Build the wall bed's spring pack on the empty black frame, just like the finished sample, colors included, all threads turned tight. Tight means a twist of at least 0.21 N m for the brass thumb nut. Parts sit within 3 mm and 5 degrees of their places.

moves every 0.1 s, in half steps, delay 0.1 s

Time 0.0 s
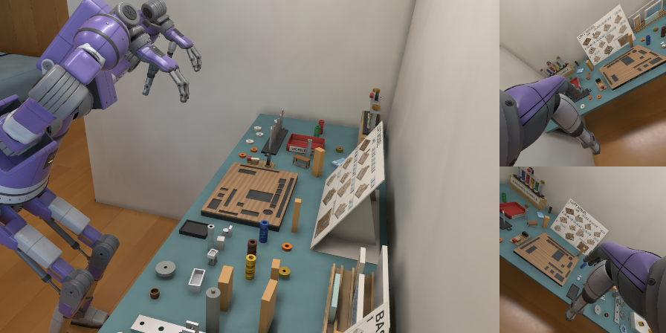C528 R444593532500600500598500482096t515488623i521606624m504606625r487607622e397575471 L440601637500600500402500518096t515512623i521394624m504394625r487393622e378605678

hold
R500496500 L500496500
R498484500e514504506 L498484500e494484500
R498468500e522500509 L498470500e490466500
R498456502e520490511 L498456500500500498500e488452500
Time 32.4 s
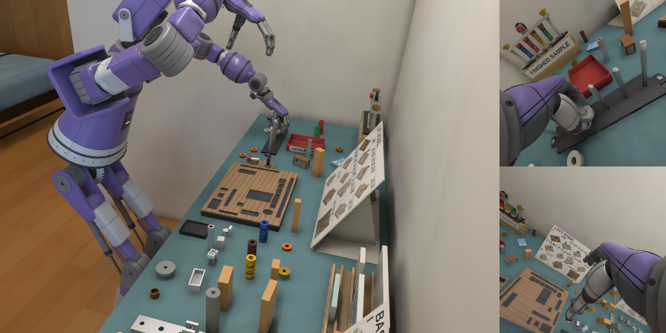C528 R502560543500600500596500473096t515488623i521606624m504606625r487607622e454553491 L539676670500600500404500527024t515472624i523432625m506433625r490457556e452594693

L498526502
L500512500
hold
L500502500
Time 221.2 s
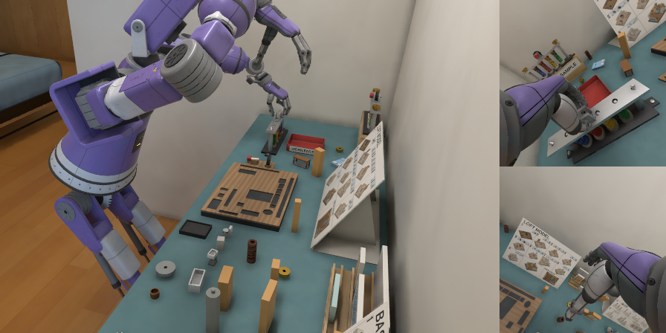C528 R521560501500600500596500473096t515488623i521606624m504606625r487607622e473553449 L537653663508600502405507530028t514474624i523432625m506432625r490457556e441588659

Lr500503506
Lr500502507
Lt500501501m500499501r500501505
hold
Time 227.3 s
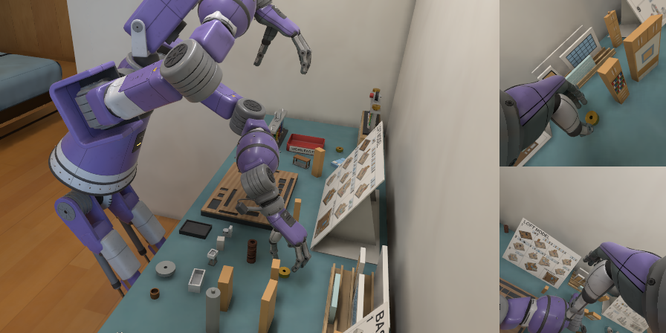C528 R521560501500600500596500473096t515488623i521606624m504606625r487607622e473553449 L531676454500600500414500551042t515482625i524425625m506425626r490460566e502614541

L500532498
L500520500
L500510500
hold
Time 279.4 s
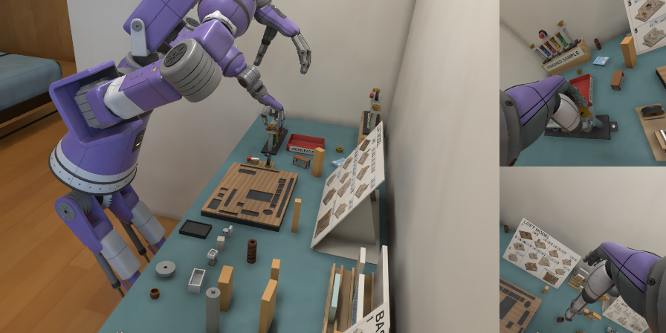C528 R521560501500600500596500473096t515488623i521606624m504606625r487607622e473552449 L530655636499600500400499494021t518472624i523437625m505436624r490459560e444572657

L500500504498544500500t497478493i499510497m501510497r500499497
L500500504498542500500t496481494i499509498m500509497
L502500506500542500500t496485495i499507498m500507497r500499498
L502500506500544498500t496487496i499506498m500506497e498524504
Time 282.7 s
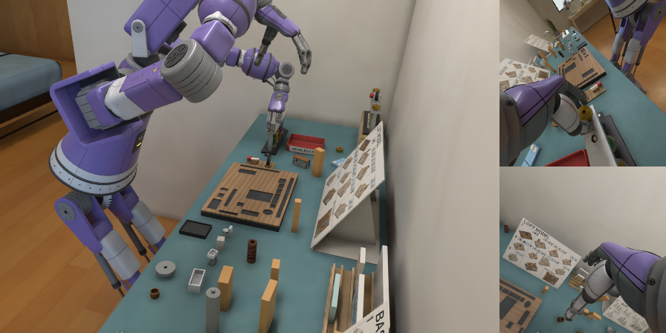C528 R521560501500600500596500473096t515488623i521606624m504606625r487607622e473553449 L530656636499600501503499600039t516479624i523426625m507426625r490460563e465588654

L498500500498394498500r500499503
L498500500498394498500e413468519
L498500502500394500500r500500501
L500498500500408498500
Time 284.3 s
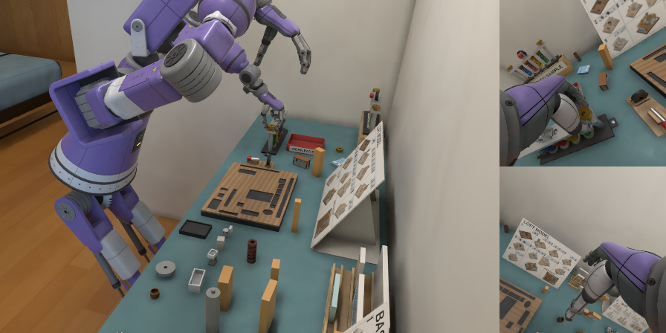C528 R521560501500600500596500473096t515488623i521606624m504606625r487607622e473553449 L530656636500600500403500524025t516475624i523434625m506435625r490460566e446567656

L502500502500554500500t503461483i498518493m499517492r500500497
L502500500500562500500t502461483i498519493m499517492r500500497
L502500498500568500500t501463483i498520492
L502500496500580500500t501465485i497521493r500500497
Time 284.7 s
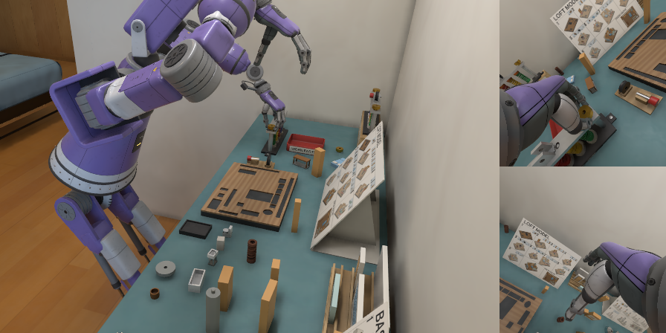C528 R521560501500600500596500473096t515488623i521606624m504606625r487607622e473553449 L530656637500600501426499567021t518471624i524434625m505438624r490460561e446577658

L500500496500596500500t499470488i498517495m501512495r500499497
L500498496498604500500t498472490i498515496m501510496
L500498498500610500500t496476492i499513496m501508497r500499497
L498500498500610500500t495480494i499512497m501506498
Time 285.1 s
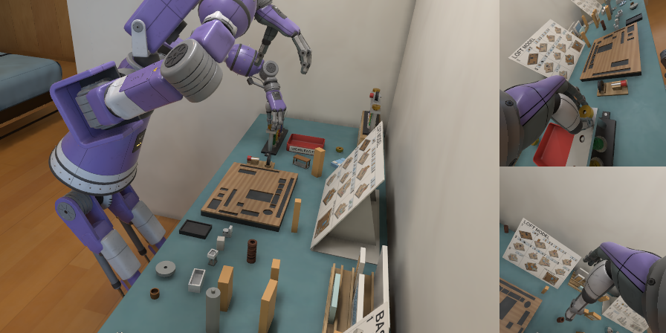C528 R521560501500600500596500473096t515488623i521606624m504606625r487607622e473553449 L531656637501600500481500598021t520472624i523433626m505439624r490459558e460586656

L494500496502608502500t493483495i499511497m501503499r500499498
L492500498502608502500t491486495i500510497m501501499
L492500500502608502500t488488496i499509498m501499500r500499499e577518462
L490500502502592504500t492489497i499511497m501497501r500499499
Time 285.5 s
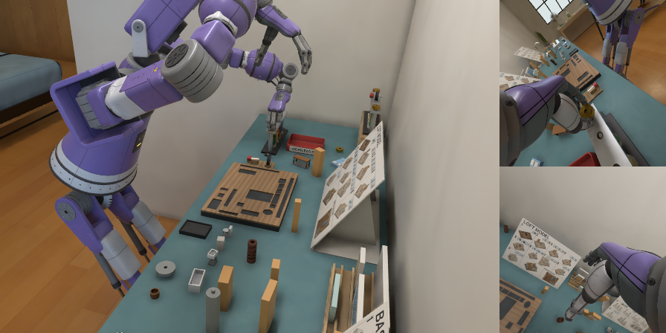C528 R521560501500600500596500473096t515488623i521606624m504606625r487607622e473553449 L531656635501600498554501584020t514471624i524432625m506440624r490458556e477592649

L492498506504568502500t498488497i499512497m501500500
L494502506504538502500t504485496i498515496m500505498
L496502508t506486496i499514496
Lt505487497m500503499
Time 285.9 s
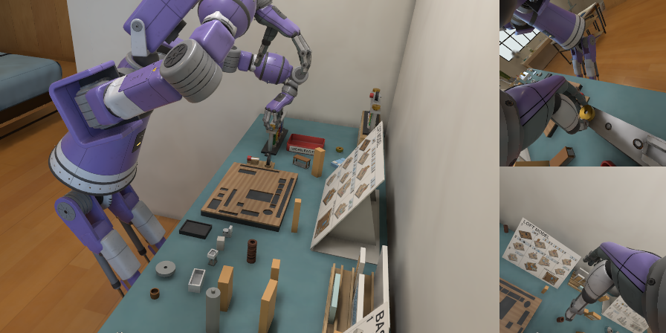C528 R521560501500600500596500473096t515488623i521606624m504606625r487607622e473552449 L531655635500600499577501563019t510470623i523433626m506439624r490457556e482592646

Lt505488497i499510497m500502499
Lt504491498i499508498m500501500
L496502510502502500500t501496499i500503499
L496502510502504500500t500501500i501500500m500500499
Li500499500m500499500
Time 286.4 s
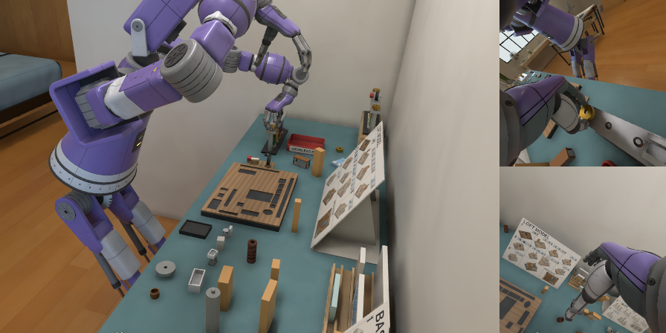C528 R521560501500600500596500473096t515488623i521606624m504606625r487607622e473552449 L531655635500600498579501562021t510470623i524431626m506438624r490457556e482592646

Lt500502500i500499500m500498500
L496502508504498500500t500502500i499498500m500498500
Lt501506500i500496500m501493500r500500501
L496494506502496500500t503509500i500493499m501487500r500501505
L496484504t504507501i500496499m501487500
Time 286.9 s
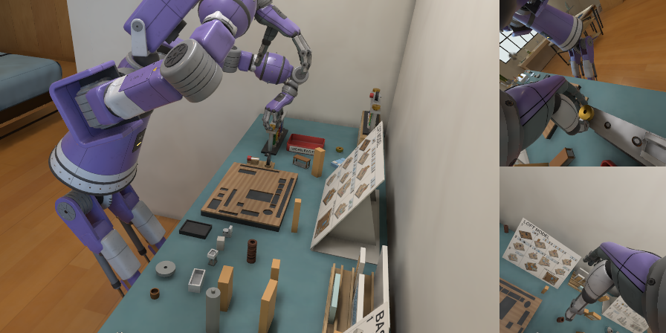C528 R521560501500600500596500473096t515488623i521606624m504606625r487607622e473552449 L530655636500600499578500563033t511476623i524426626m506431624r490457557e482592646

L506472496t503505501i500499500m500492501r500501505
L518462485t502503501i500500501m500498501r500501505
L535458469i500500501r500501505
L551458452t501501500i500500499r500501504
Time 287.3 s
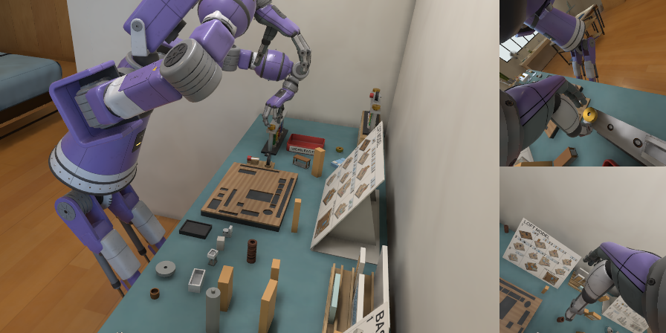C528 R521560501500600500596500473096t515488623i521606624m504606625r487607622e473552449 L532649634500600500577500563043t514482624i524424626m506423625r490459563e484591645

L568468438i500500499m500501500
L580476425e578496430
L576484428e576492422
L566486438
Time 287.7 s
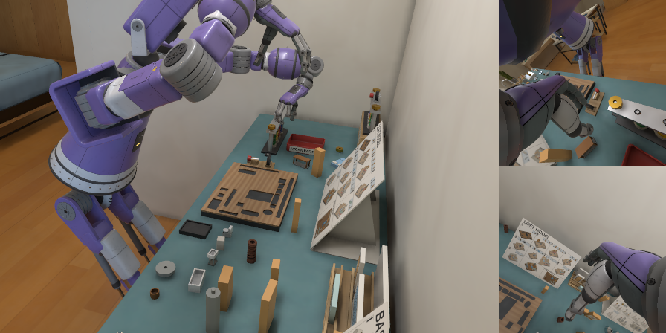C528 R521560501500600500596500473096t515488623i521606624m504606625r487607622e473553449 L547642621500600500578500563043t515482624i524424625m506424625r490460566e499591631

L547490457
L529496473
L516498486
hold
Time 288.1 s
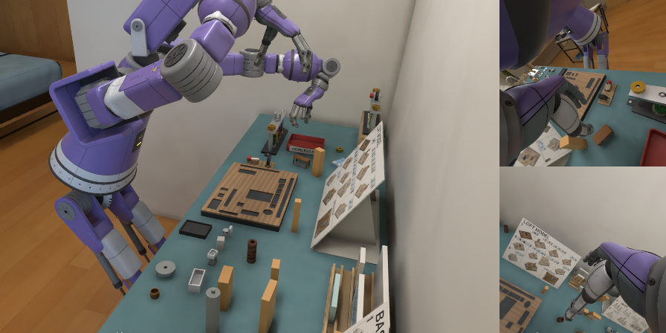C528 R521560501500600500596500473096t515488623i521606624m504606625r487607622e473552449 L556640612500600500577500563043t515482624i524424625m506424625r490460566e506590621

hold
hold
hold
B500503500
B499508500
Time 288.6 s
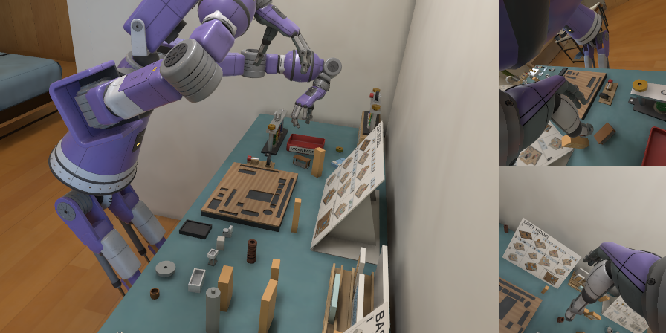C528 R521560501500600500596500473096t515488623i521606624m504606625r487607622e473552450 L556640612500600500578500563043t515482624i524424625m506424625r490460566e507590621

B498513500
B497517500
B497521500
B496525501
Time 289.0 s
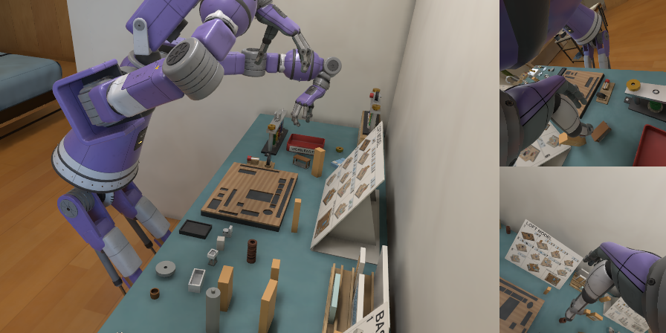C528 R521560507500600500596500473096t515488623i521606624m504606625r487607622e474552456 L557640618500600500578500563043t515482624i524424625m506424625r490460566e507590628

B496528501
B495531500
L500500502 B495534500
B494536501
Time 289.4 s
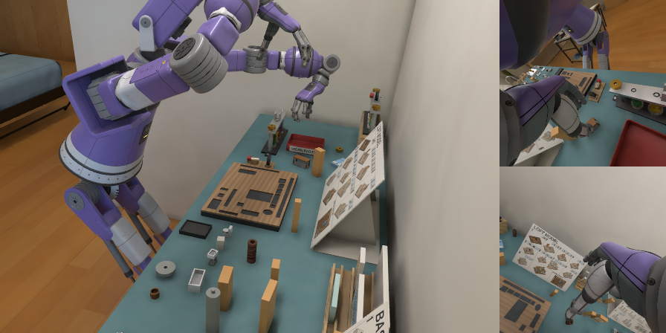C528 R523560519500600500596500473096t515488623i521606624m504606625r487607622e475552469 L558640630500600500577500563043t515482624i524424625m506424625r490460566e509590641

B494537501
B494538500
B495540500
B495539501
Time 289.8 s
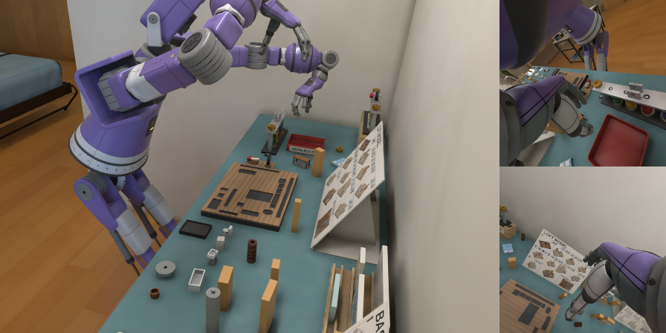C528 R525560537500600500596500473096t515488623i521606624m504606625r487607622e477552485 L560640649500600500577500563043t515482624i524424625m506424625r490460566e511590658

B494538501
B494537500
B494536500
B495534501
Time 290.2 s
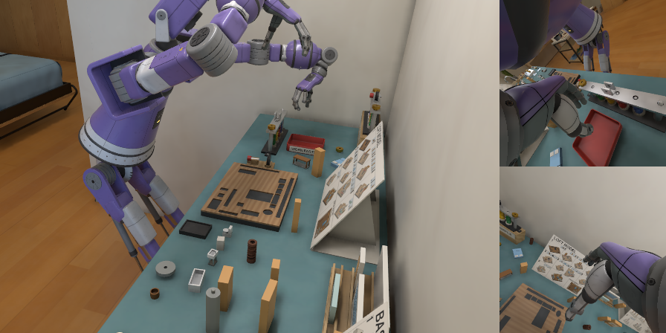C528 R527560551500600500596500473096t515488623i521606624m504606625r487607622e479552501 L562640663500600500577500564043t515482624i524424625m506424625r490460566e512590673

B495532501
B496529500
B496525500
B497521500
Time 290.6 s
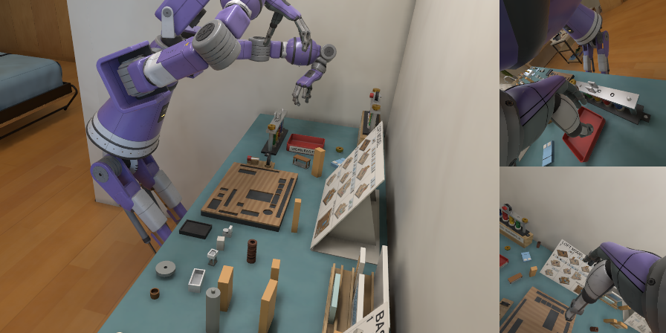C528 R529560565500600500596500474096t515488623i521606624m504606625r487607622e481552514 L563640676500600500577500564043t515482624i524424625m506424625r490460566e514590686

B497517501
B498514500
B499509500
B500504500
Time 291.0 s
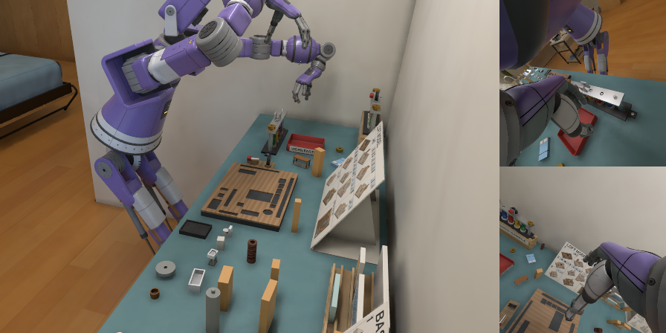C528 R529560573500600500596500474096t515488623i521606624m504606625r487607622e482552520 L564641684500600500577500564043t515482624i524424625m506424625r490460566e514590692

hold
hold
hold
hold
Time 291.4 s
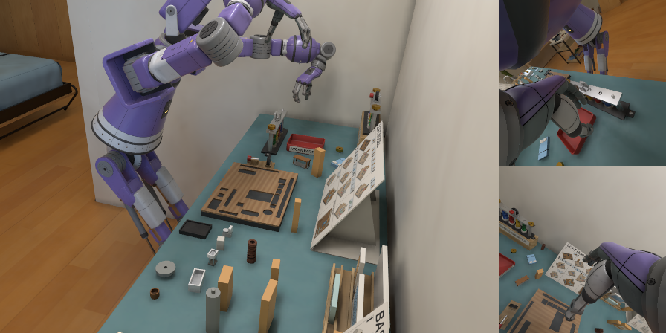C528 R530560572500600500596500474096t515488623i521606624m504606625r487607622e482552520 L564640684500600500577500564043t515482624i524424625m506424625r490460566e514590692

hold
hold
L502502498500494500500
L506504494500486500500
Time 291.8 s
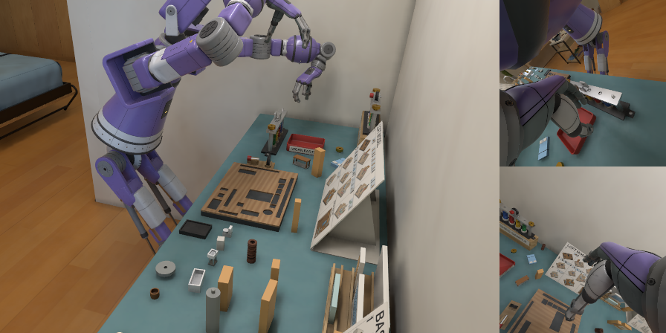C528 R530560572500600500596500474096t515488623i521606624m504606625r487607622e482552520 L564640684500600500577500564043t515482624i524424625m506424625r490460566e514590692

L512508490500474500500
L517512483500464500500
L521516479500454500500
L525516477500446500500
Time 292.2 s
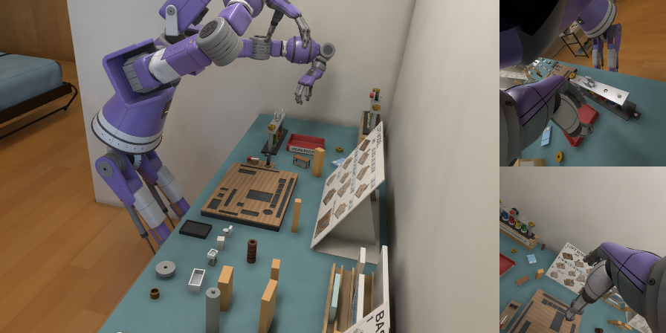C528 R530560572500600500596500474096t515488623i521606624m504606625r487607622e482552520 L567642681500600500562500579043t515482624i524424625m506424625r490460566e514592693

L527516477500442500500
L527518477498440498500
L527518475498442498500
L527518475498442500500e473504531
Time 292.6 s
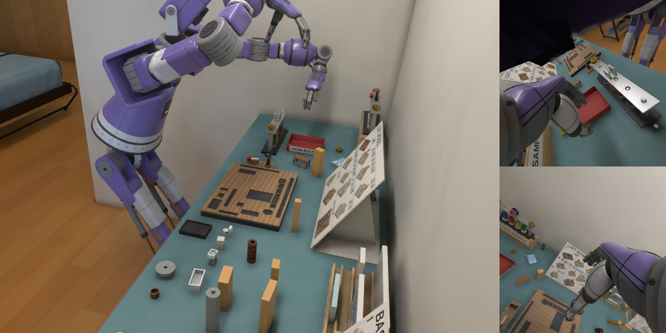C528 R530560572500600500596500474096t515488623i521606624m504606625r487607622e482552520 L573647676500600500519500598043t515482624i524424625m506424625r490460566e510595698

L527518475500442500500e477500529
L527518475500442500500
L525518475500442498500
L527518475498440498500
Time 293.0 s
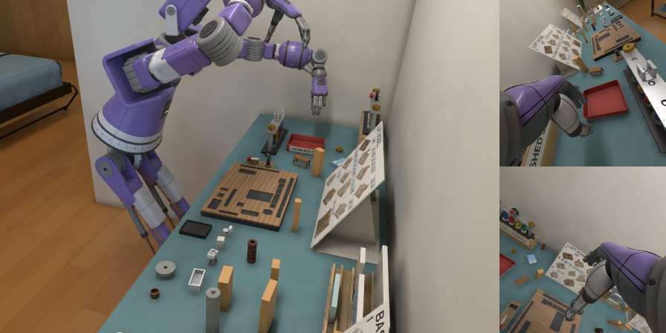C528 R530560572500600500596500474096t515488623i521606624m504606625r487607622e482552520 L579650670499600500477499597043t515482624i524424625m506424625r490460566e506595703

L527518475498440498500
L525520477500442498500
L525518475500442500500
L527518475500440500500e496490504
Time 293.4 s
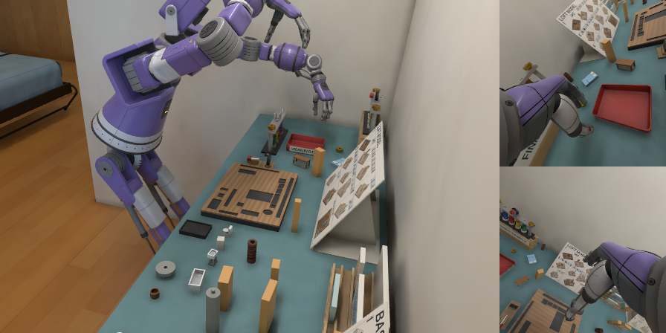C528 R530560572500600500596500474096t515488623i521606624m504606625r487607622e482552520 L584654666500600500443500582043t515482624i524424625m506424625r490460566e503596706

L527518473500440498500e504488498
L527518475500442498500e510490492
L527518473500442498500
L527518475500440500500
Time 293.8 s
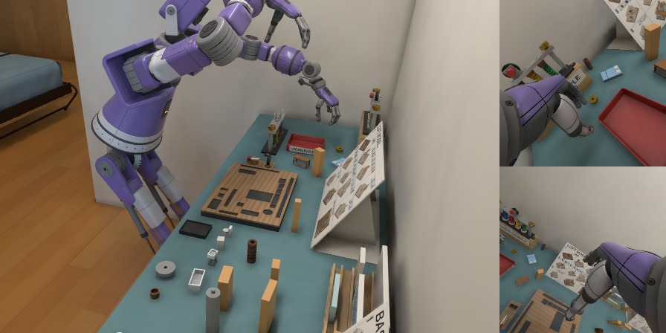C528 R530560572500600500596500474096t515488623i521606624m504606625r487607622e482553520 L590658661499600500414500551043t515482624i524424625m506424625r490460566e505594704

L527518475500442500500
L527518475502442500500
L527518473502440498500
L527518475502442498500
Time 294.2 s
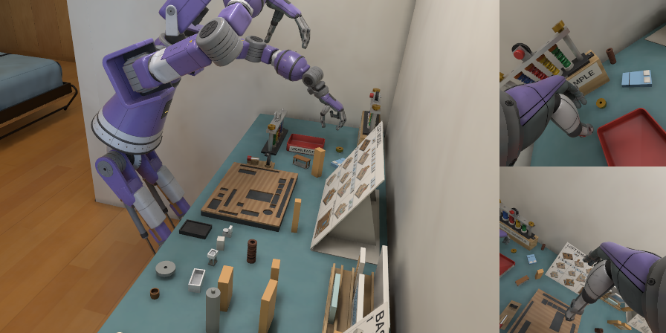C528 R530560572500600500596500474096t515488623i521606624m504606625r487607622e482552520 L596661655499600499401500511043t515482624i524424625m506424625r490460566e511595697

L527520475500442500500
L527518477500442500500
L523516479502448500500e532510433
L519514481502456500500e526506437
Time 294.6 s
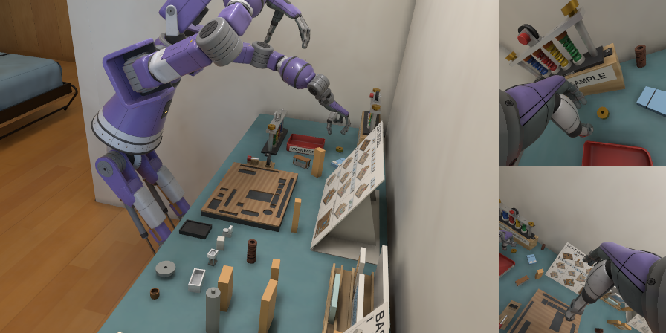C528 R530560572500600500596500474096t515488623i521606624m504606625r487607622e482552520 L601665650500600499405500470043t515482624i524424625m506424625r490460566e518599684

L514508486502468500500
L508508492500480500500
L504504496500490500500
hold
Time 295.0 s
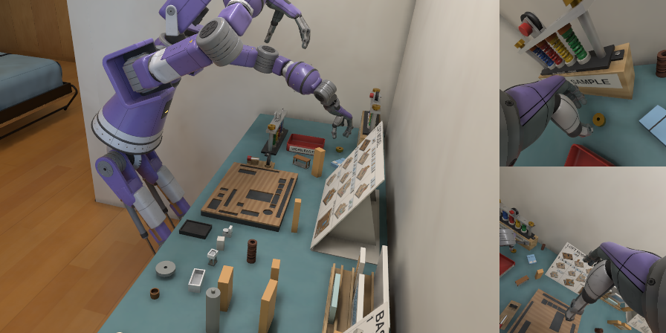C528 R530560572500600500596500474096t515488623i521606624m504606625r487607622e482552520 L604667648500600499413500451043t515482624i524424625m506424625r490460566e521600677

hold
hold
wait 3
L502510498
L504520496
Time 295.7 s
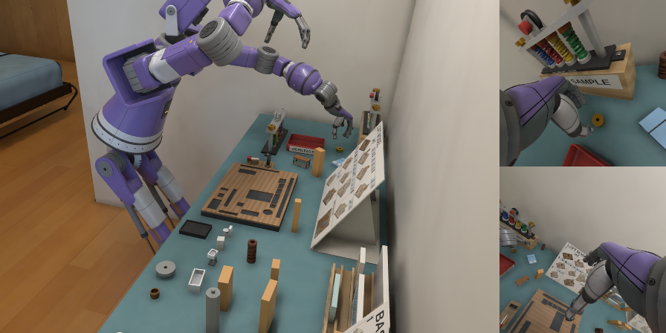C528 R530560572500600500596500474096t515488623i521606624m504606625r487607622e482552520 L604668648500600499413500451043t515482624i524424625m506424625r490460566e521600676

L504536492
L504546490
L504550492
L504544496
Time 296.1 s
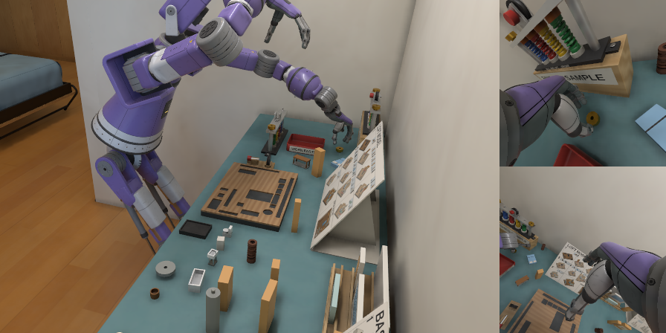C528 R530560572500600500596500474096t515488623i521606624m504606625r487607622e482552520 L605675646500600499413499451043t515482624i524424625m506424625r490460566e521605671

L502532500
L500520500
L500508500
hold
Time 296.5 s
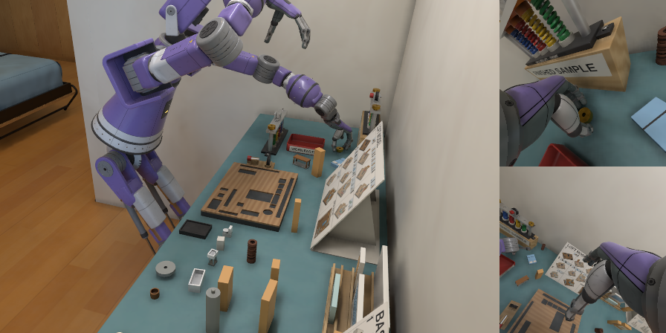C528 R530560572500600500596500474096t515488623i521606624m504606625r487607622e482552520 L605681646500600499413500451043t515482624i524424625m506424625r490460566e521608669

hold
L500500500500502500500t500495500i500505500m500506500
L500500500500504500500t500489500i500510500m500511500
L500500500500502500500t500489500i500511500m500511500
L500500500500498500500t501490498i500504499m500504498r500500499
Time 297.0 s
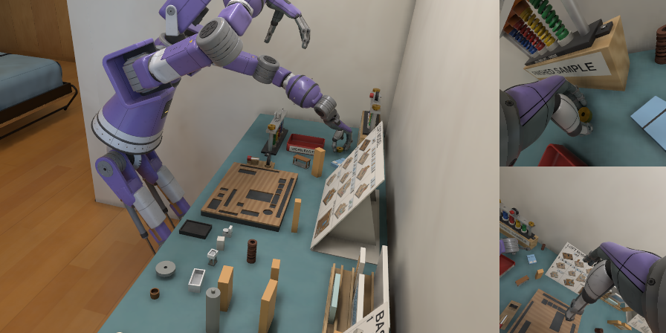C528 R530560572500600500596500474096t515488623i521606624m504606625r487607622e482552520 L605681646500600499412500452030t515476624i524431625m506432626r490460566e521608669

Lt502478493i499507498m499509496r500500497
Lt504465485i498514495m499516492
Lt504464483i498518494m499519491r500500497
Lt503470488i498517495m499519492r500500497
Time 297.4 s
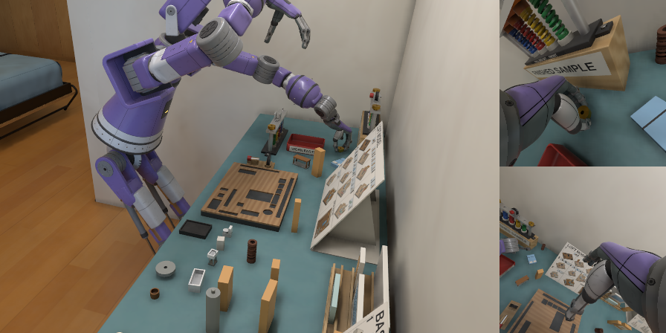C528 R530560572500600500596500474096t515488623i521606624m504606625r487607622e482552520 L605681646500600499413500451022t515470623i524433625m506432625r490459563e521608669

Lt502476492i498514496m500517494
Lr500500497
L500498500t502478492i498511497m500514495r500499497
L500490500t502479493i499508498m499512496
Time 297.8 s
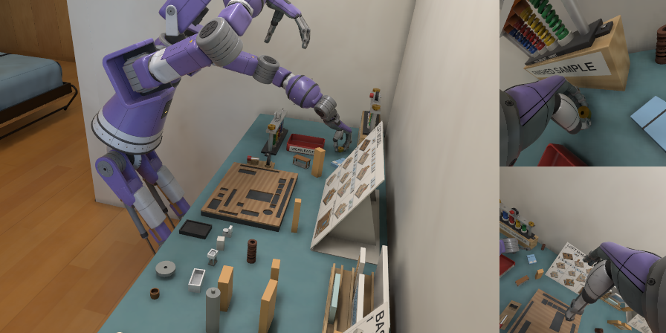C528 R530560572500600500596500474096t515488623i521606624m504606625r487607622e482552520 L605681646500600499413500451023t515472624i524435625m507434625r490459560e521608669

L500480502t501481494i499507498m499510496r500499497
L498466502t501483495i499507498r500499498
L494452504500502500500t501485495i499506498m500510496e501468526
L482442515500506500500t501482495i499507498m500511496r500499499
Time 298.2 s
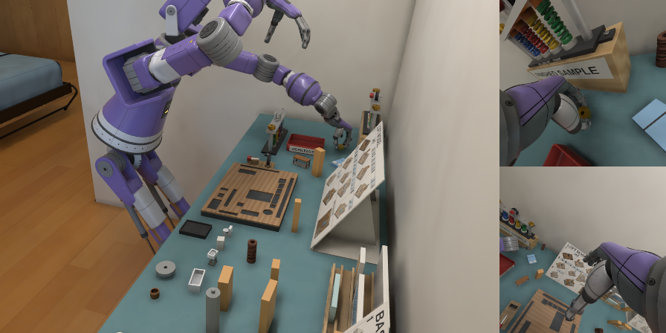C528 R530560572500600500596500474096t515488623i521606624m504606625r487607622e482552520 L605676646500600499413500451023t515472624i524435625m506433625r490458557e521604673

L469438527500512500500t502479493i498509497m500512495
L449448546500518500500t503472490i498512496m499515494
L434456560500526502500t503472489
L420462573500532502500t503469488i498514496m499517493
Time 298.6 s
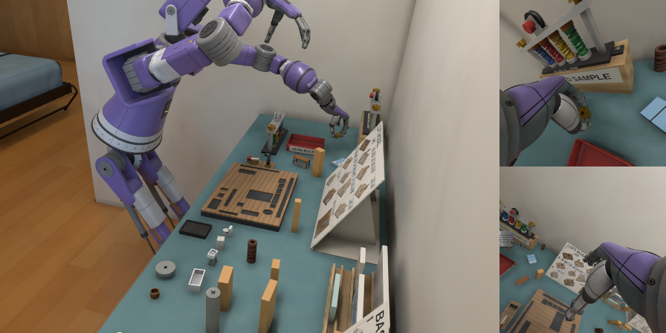C528 R530560572500600500596500474096t515488623i521606624m504606625r487607622e482552520 L597665653501600500408501460022t515471624i523435624m506433625r490457556e514597692

L412466579500534502500t503470488
L408470579500536502500e405468607
L409472581498536502500t502472490i498513496m500516494
L407472581498536502500t502475491i499512496m500515494
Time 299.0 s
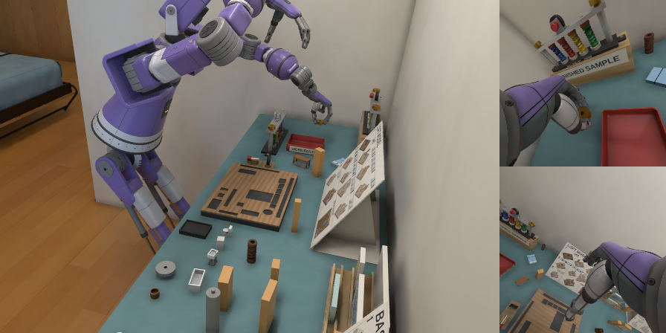C528 R530560572500600500596500474096t515488623i521606624m504606625r487607622e482553520 L576657671501600500401501487022t515471624i523435625m506434625r490457556e494591714

L409470581500536502500t502477492i499511497m500514495
L410470579500536500500t502479493i499509497m499513495
L412472577498534500500t502480494i498508498
L424476568498530502500t502482495m499512496
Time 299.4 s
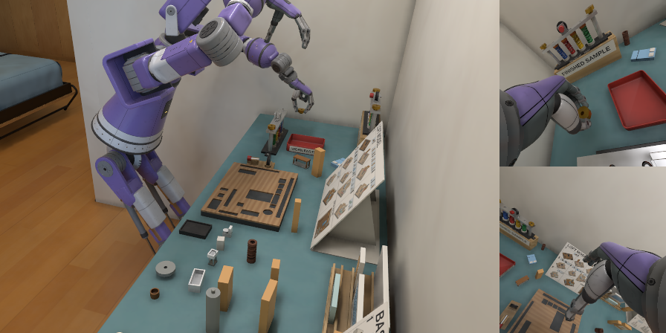C528 R530560572500600500596500474096t515488623i521606624m504606625r487607622e482552520 L560651685501600500400501510022t514472624i524435625m506433625r490457556e469587727

L438478556500526502500i499507498m500511496
L457484539500518500500t502482495
L473492525500512500500m500510496e464502505
L486496512
